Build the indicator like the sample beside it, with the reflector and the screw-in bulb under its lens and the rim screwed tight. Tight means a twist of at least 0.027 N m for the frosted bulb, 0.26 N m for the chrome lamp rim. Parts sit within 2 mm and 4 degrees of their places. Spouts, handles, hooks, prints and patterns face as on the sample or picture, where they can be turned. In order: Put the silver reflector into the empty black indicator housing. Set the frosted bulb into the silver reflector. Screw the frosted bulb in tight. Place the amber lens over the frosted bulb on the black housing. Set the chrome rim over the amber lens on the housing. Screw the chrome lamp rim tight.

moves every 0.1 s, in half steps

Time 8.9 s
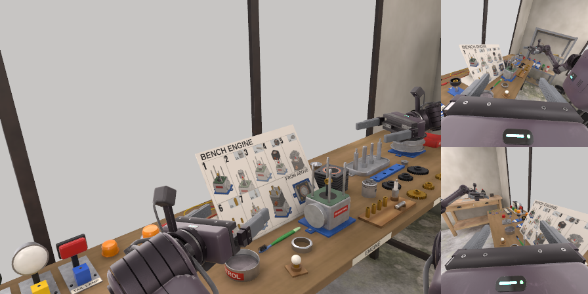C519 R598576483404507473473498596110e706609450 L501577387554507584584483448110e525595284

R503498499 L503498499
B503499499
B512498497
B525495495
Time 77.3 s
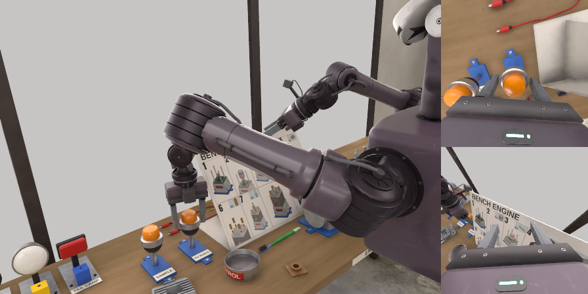C519 R527584517422558525531500595069e647568520 L468632469500600500595500531067e486539399

L503498499500454500500
L503500499500408500500
L501500498500392500500
L501498498500392500500
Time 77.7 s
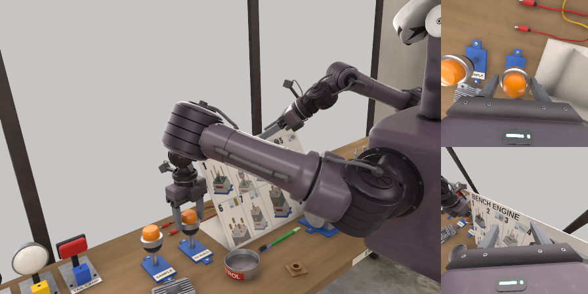C519 R527584517422558525531500595069e647568520 L469632469500600500572500569067e485543398

L501498498500392500500e496516505
L501498496500392500500e501504509
L503498497500392500500
L503498499500392500500e501504509
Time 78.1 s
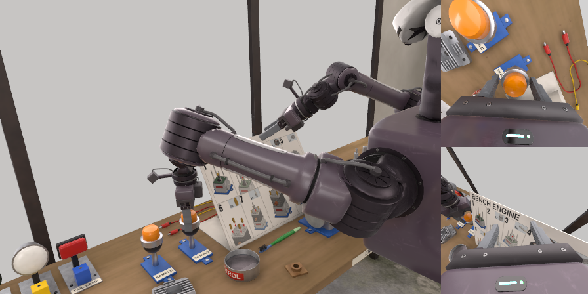C519 R527584517422558525531500595069e647569520 L468632469500600500487500599067e484545397

L501500498500392500500e503500509
L503498499500392500500e505494510
L503498497500392500500
L503498499500392500500e501502509
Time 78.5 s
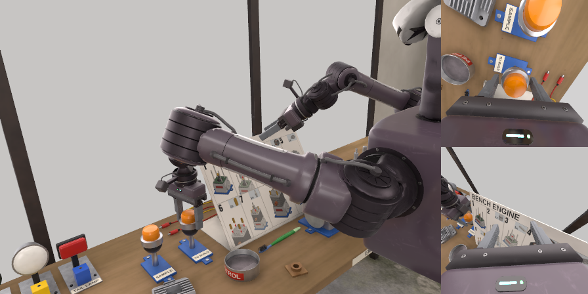C519 R527583517422558525531500595069e647568520 L468632469500600500425500566067e484545398

L501500498500392500500
L503498499500392500500e503500509
L503500497500392500500e504498508
L503496499500392500500e502502507
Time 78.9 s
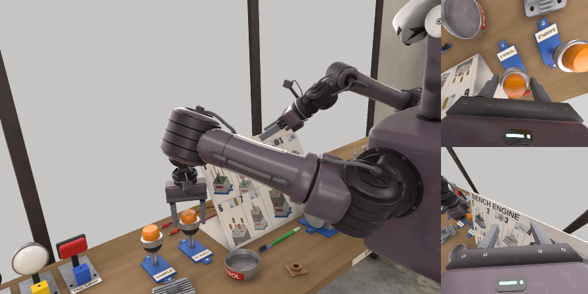C519 R527584517422558525531500595069e647569520 L469632469500600500402500479067e484545398

L501498498500392500500e501504504
L501500498500398500500
L501500498500436500500
hold
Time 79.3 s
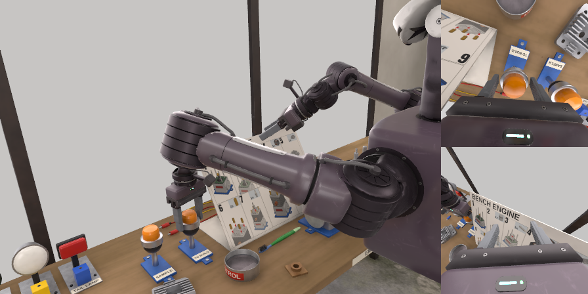C519 R527583517422558525531500595069e647568520 L469632469500600500435500424067e483547398

hold
L503498497500500500484
hold
L503498499
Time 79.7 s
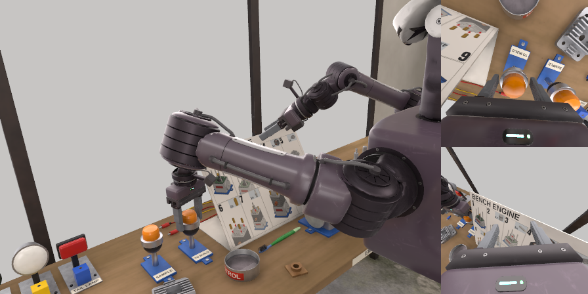C519 R527583517422558525531500595069e647568520 L468632469500600500438500421067e483547398

hold
hold
hold
L501498498500508500500
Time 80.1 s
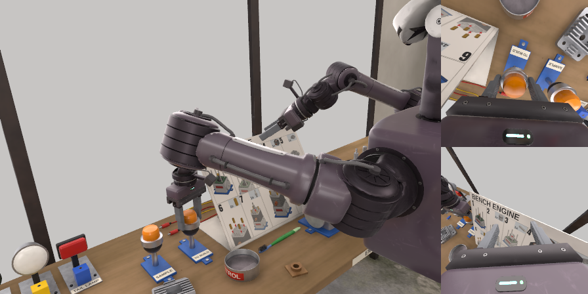C519 R527584517422558525531500595069e647568520 L469632469500600500438500421058e483547398

L501498498500542500500e506490508
L501498498502578501500
L501498498502594501500
L501498498500596500500e511482512
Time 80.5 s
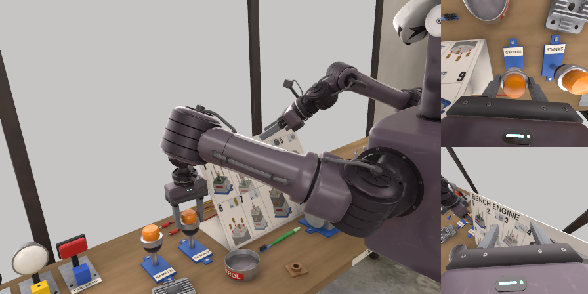C519 R527583517422558525531500595069e647568520 L468632469500600500408500460058e484544398

L503498499500598500500
L503498499500598500500
L503498499500598500500
L503498499500598500500
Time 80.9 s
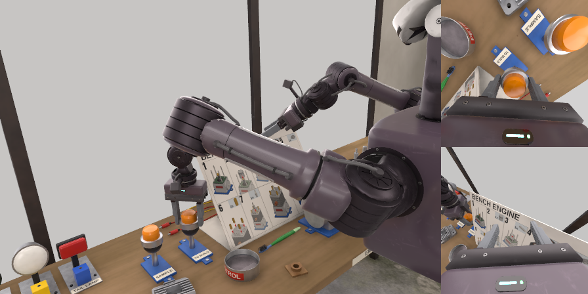C519 R527584517422558525531500595069e647568520 L468632469500600500406500533058e486540399

L503498497500596500500
L505498497500596500500e500506506
L505498497500598500500
L505498497500598500500e498508506
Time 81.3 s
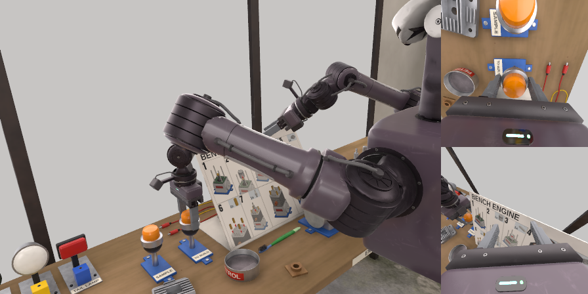C519 R527584517422558525531500595069e647569520 L468632469500600500453500588058e487539399

L505498497500598500500
L505498497500598500500e500506506
L506498495500598500500
L506498495500598500500e500504506
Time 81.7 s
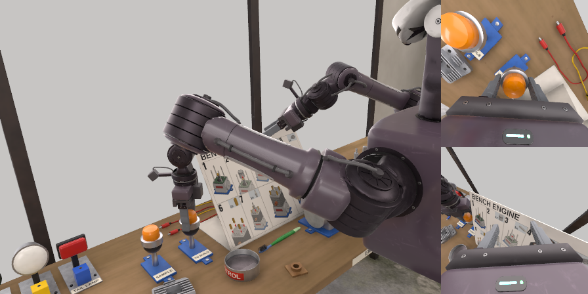C519 R527584517422558525531500595069e648568520 L468632469500600500525500597058e487539399

L506498495500598500500
L506498495501598498500e501506509
L506498495498596499500
L504498495498590499510e500508508
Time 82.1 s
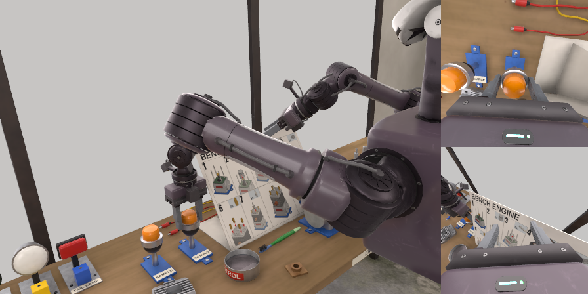C519 R527584517422558526531500595069e647569520 L468632469500600501579500562058e487539399

L504498495500556500509
L504498495500520500500
hold
hold
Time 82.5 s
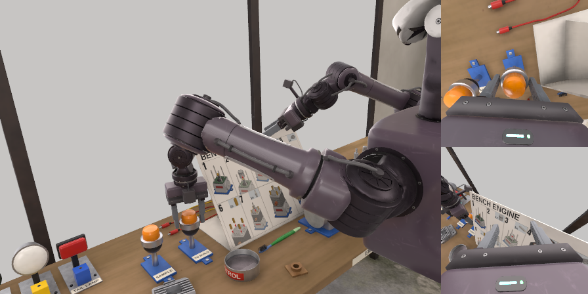C519 R527583517422558525531500595069e647568520 L468632469500600500595500531068e486540399

hold
hold
hold
hold
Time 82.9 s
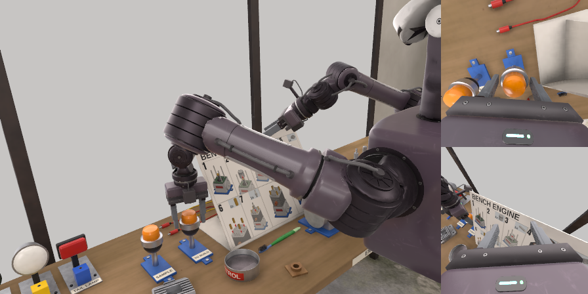C519 R527584517422558525531500595069e647568520 L468632469500600500595500531067e486540399

L501498496500454500500
L503498497500408500500
L501498498500392500500
L501500498500392500500
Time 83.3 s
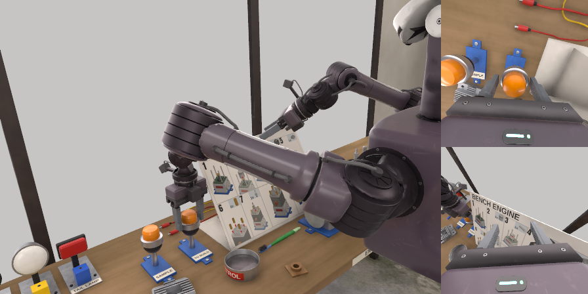C519 R527584517422558525531500595069e647568520 L468632469500600500565500576067e485543398

L503500499500392500500e496516505
L503498499500392500500e502502507
L501498498500392500500
L503498499500390500500e502502507
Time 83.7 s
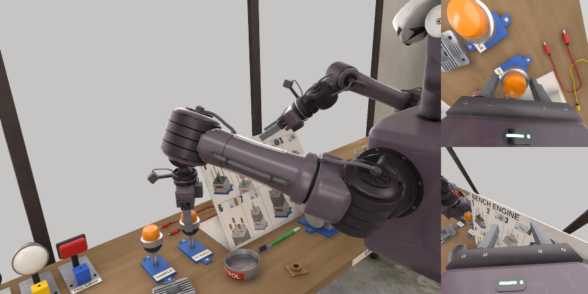C519 R527584517422558525531500595069e647568520 L468632469500600500488500599067e484545398

L501500496500390500500
L503496499500392500500e504498508
L503500497500392500500
L503498499500392500500e502500507
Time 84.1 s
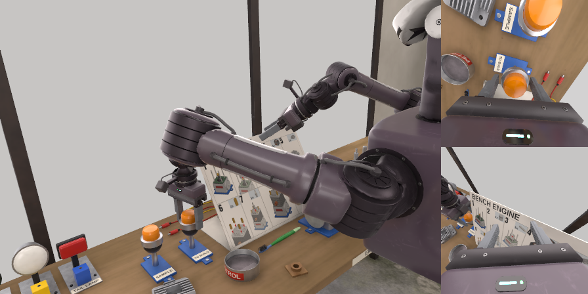C519 R527584517422558525531500595069e647569520 L469632469500600500425500566067e484546398

L501500498500392500500e503498509
L503496499500392500500e503498509
L503498499500392500500e501504509
L501498498500392500500e502502507
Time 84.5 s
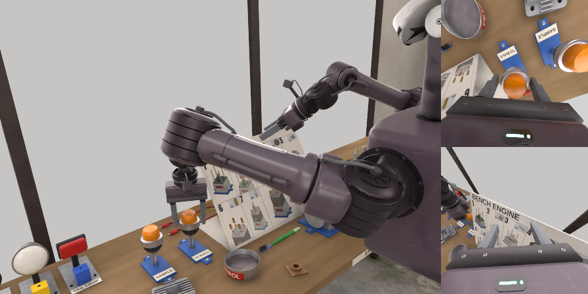C519 R527583517422558525531500595069e647568520 L469632469500600500401500489067e484545398

L501500498500392500500e502502507
L503498499500400500500
L503498497500438500500
L501500496500478500500
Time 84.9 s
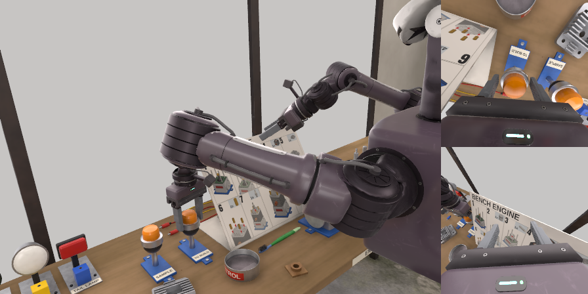C519 R527584517422558525531500595069e647569520 L469632469500600500437500422067e484546398

hold
L503498499500500500481
hold
hold
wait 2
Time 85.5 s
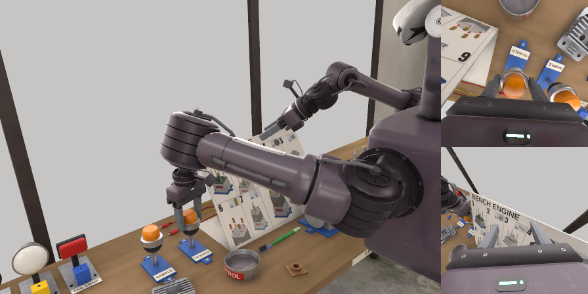C519 R527584517422558525531500595069e647569520 L469632469500600500438500421061e483547398

L501498498
L501498498500508500500
L501498498500544500500e506490508
L501498498500584500500
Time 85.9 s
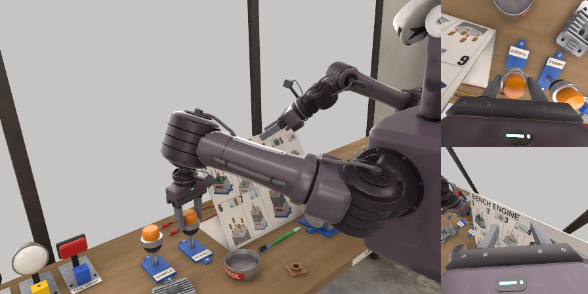C519 R527583517422558525531500595069e647568520 L469632469500600500427500431058e484546398

L501498498500600500500
L501498498502604501500e510482509
L503498499502604501500
L503498499500604500500
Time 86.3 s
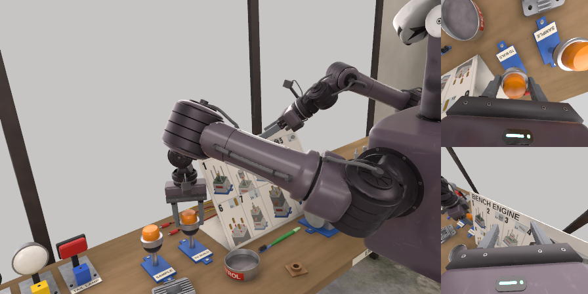C519 R527584517422558525531500595069e647569520 L468632469500600500400500493058e485541398

L503498499500604500500
L503498499500604500500
L504498499500604500500e501504509
L505498497500604500500
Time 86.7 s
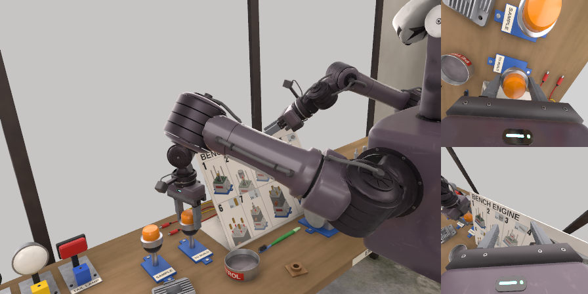C519 R527584517422558525531500595069e647568520 L468632469500600500431500573058e486539399

L505498497500604500500e500506506
L505498497500604500500
L505498497500604500500e500506506
L506498495500606500500
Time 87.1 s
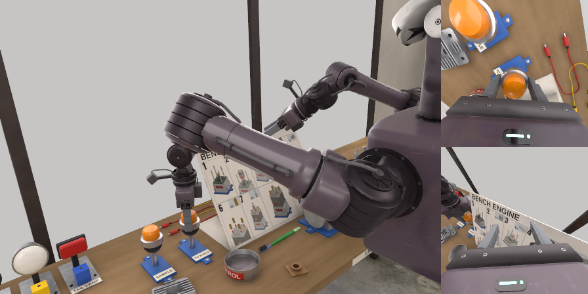C519 R527584517422558525531500595069e647569520 L468632469500600500494500600058e487540399

L506498495500604500500e500504506
L506498495500604500500e498508506
L506498495500604500500
L504498495500598500500e501502509
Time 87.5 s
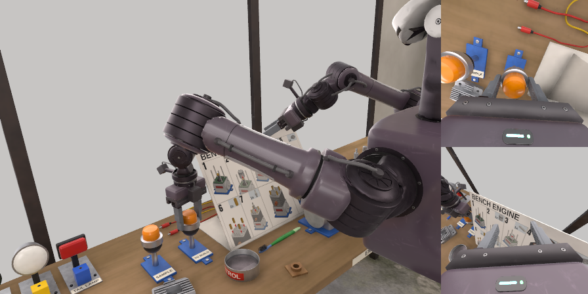C519 R527583517422558526531500595069e648568520 L468632469500600501574500568058e487539399

L503498497500562500500
L501498498500524500500
hold
hold
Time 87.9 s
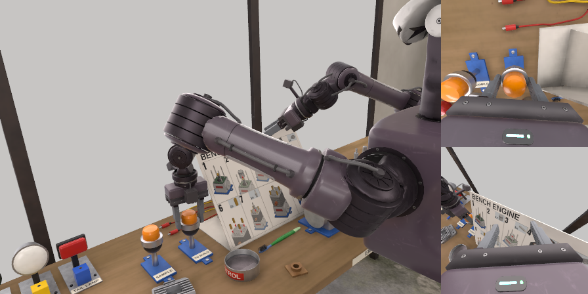C519 R527584517422558525531500595069e647568520 L469632469500600500589500545058e487539399

L501498498500518500500
L501498498500530500500e501506509
L503498499500522500500
hold
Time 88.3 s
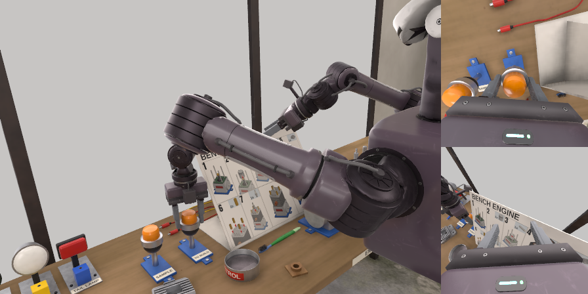C519 R527584517422558525531500595069e647569520 L468632469500600500594500533058e486540399

hold
hold
L503500497500504500510
hold
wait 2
